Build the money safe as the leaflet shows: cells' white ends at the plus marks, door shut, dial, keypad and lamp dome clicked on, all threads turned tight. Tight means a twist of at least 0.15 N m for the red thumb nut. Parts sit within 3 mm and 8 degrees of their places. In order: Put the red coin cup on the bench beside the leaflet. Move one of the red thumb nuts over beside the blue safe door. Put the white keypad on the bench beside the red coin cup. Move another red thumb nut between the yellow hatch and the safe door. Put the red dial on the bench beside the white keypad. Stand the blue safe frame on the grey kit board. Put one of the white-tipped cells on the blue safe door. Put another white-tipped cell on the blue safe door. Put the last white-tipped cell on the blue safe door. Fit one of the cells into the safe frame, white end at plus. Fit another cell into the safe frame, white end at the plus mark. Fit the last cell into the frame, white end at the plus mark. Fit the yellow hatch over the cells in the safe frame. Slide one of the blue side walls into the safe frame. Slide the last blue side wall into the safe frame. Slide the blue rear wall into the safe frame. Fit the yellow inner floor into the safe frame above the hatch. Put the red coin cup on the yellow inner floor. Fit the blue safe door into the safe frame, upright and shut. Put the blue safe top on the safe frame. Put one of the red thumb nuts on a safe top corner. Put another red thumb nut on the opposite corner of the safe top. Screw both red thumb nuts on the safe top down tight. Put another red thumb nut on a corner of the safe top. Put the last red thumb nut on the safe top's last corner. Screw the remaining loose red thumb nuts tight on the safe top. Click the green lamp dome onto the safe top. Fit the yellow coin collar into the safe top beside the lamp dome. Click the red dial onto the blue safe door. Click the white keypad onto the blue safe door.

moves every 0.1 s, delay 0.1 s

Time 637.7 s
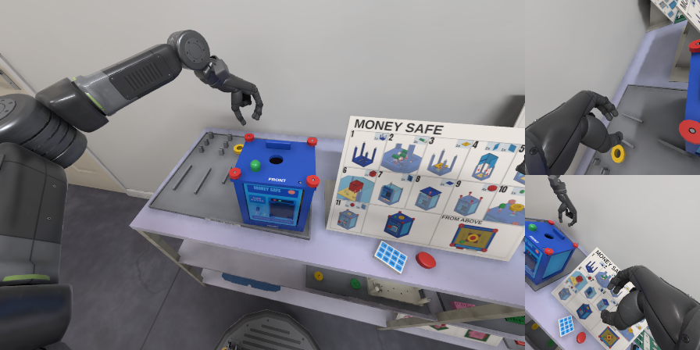C546 R576538279498597526495474596040t515519624i524574626m506574625r490540566l479539559e634540208 L487570377509600500422507438030t515475624i524430625m507430625r490460566l479461559e409538310 E512538

L481537526500489504500t500507500i500494500m500493500
L481538523500490503500t500502500i500499500m500498500
L481537520500491504500t500507500i500494500m500493500e504511504
L482537518500491504500t500502500i500498500m500499500e505510504
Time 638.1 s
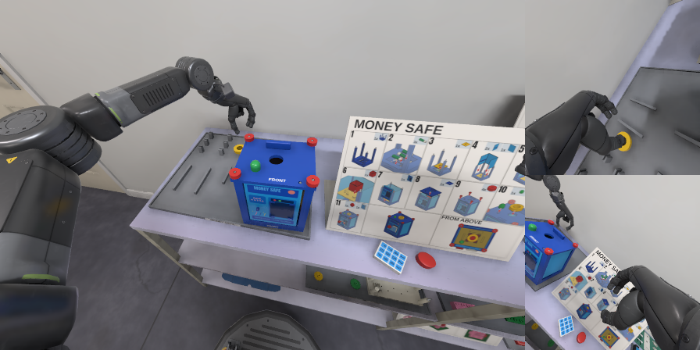C546 R576538279498597526495474596040t515519624i524574626m506574625r490540566l479539559e634540208 L480585388505600500431503427041t515481624i524425625m507425625r490460566l479461559e411543311 E512538

L486532514500493503500t500507500i500493500m500494500
L491527509500495502500t500509500i500491500m500492500
L495518504
L498509501
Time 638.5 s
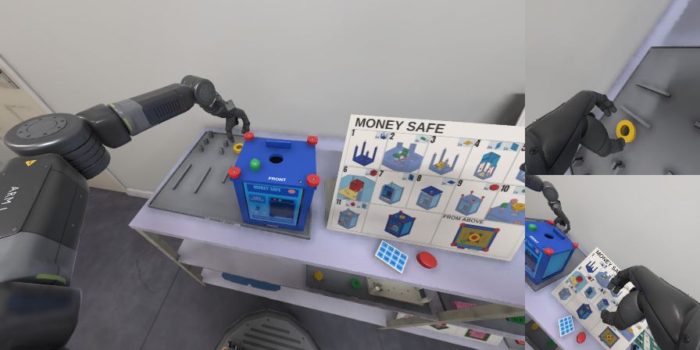C546 R576537278498597526495474596040t515519624i524574626m506574625r490540566l479539559e634539208 L474597393500600499439500421054t514488624i524418625m507418625r490460566l479461559e413546312 E512538

hold
hold
L500499499
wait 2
L499510499
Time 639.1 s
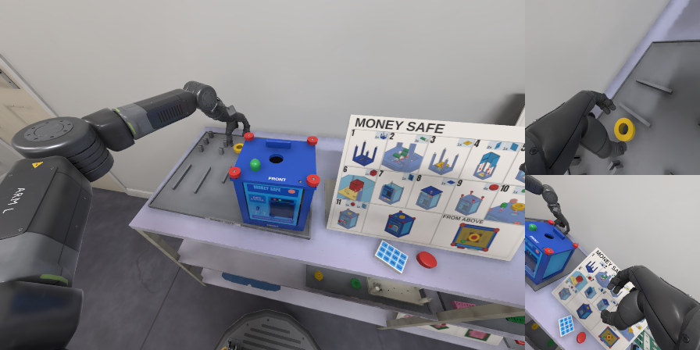C546 R576537279498597526495474596040t515519624i524574626m506574625r490540566l479539559e634539208 L474600394500600500439500421063t514492624i524414625m507414625r490460566l479461559e413548313 E512538

L499521499501500500500
L498526499
L498521499
L499511499
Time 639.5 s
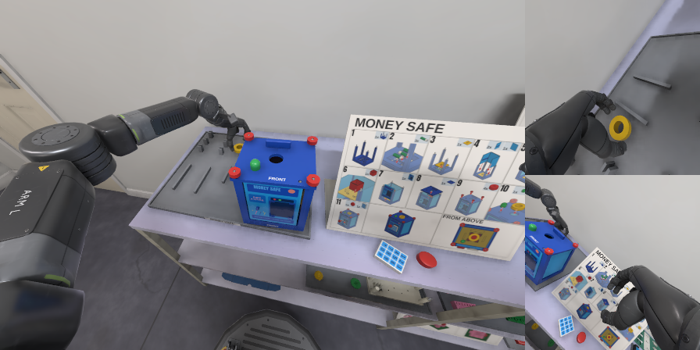C546 R576537279498597526495474596040t515519624i524574626m506574625r490540566l479539559e634539208 L474607394500600500439500421063t514492624i524414625m507414625r490460566l479461559e413551313 E512538

hold
L500499499
Lt501497500i500503500m499503500
Lt501494500i500506500m499505500
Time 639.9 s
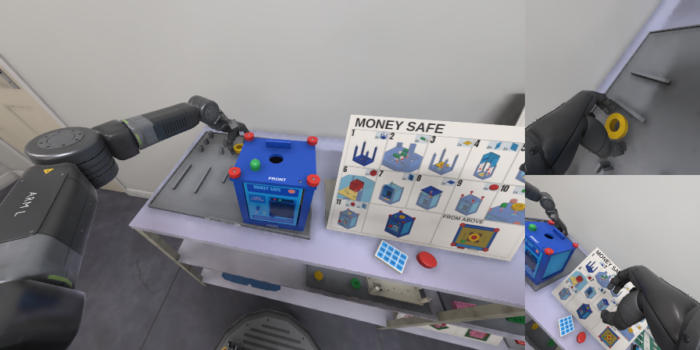C546 R576537278498597526495474596040t515519624i524574626m506574625r490540566l479539559e634539208 L474610394500600500439500421063t515492624i524414625m507414625r490460566l479461559e413553313 E512538

Lm500505500
Lt500495500i500505500m500505500
Lt500496500i500505500m500505500
Lt500496500i500505500m500505500
